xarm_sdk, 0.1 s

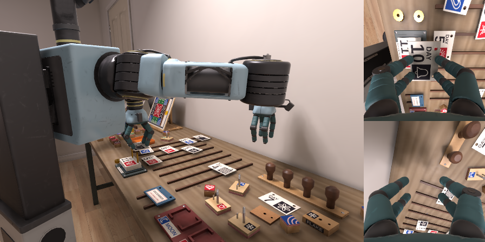R 485 -419 126, 0 0 -100, -100 3 0, 55, tips 19 -36 131, 19 36 131, -19 36 131, -19 -36 131. L 265 -14 101, 1 0 -100, 91 -42 1, 38, tips 19 27 131, 19 -27 131, -19 -27 131, -19 27 131. Base. Camera -281 -607 357, 80 56 -22, 57 -82 -4
right.set_servo_cartesian([484.8, -418.8, 126.1, -179.9, 0.2, -91.8])
right.set_gripper_position(419)
right.move_thumb(18.5, -35.7, 130.7)
right.move_index(18.6, 35.5, 130.8)
right.move_middle(-18.6, 36.0, 130.9)
right.move_ring(-18.6, -36.0, 130.9)
left.set_servo_cartesian([265.1, -13.7, 100.6, 179.7, -0.1, 65.4])
left.set_gripper_position(287)
left.move_thumb(18.5, 26.5, 130.8)
left.move_index(18.6, -27.4, 131.0)
left.move_middle(-18.6, -27.1, 130.9)
left.move_ring(-18.6, 26.8, 130.9)
base.move(0.0, 0.0, 0.0)

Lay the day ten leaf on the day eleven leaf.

right.set_servo_cartesian([484.6, -418.7, 126.0, -179.9, 0.2, -91.8])
right.set_gripper_position(424)
right.move_thumb(18.5, -35.9, 130.6)
right.move_index(18.6, 36.2, 130.8)
right.move_middle(-18.6, 36.4, 130.9)
right.move_ring(-18.6, -36.2, 130.9)
left.set_servo_cartesian([235.4, -0.4, 96.3, 180.0, -0.1, 65.1])
left.set_gripper_position(173)
left.move_thumb(18.5, 20.3, 129.3)
left.move_index(18.6, -16.6, 128.4)
left.move_middle(-18.6, -17.3, 128.3)
left.move_ring(-18.6, 16.7, 128.3)
base.move(-0.1, 0.1, 0.0)
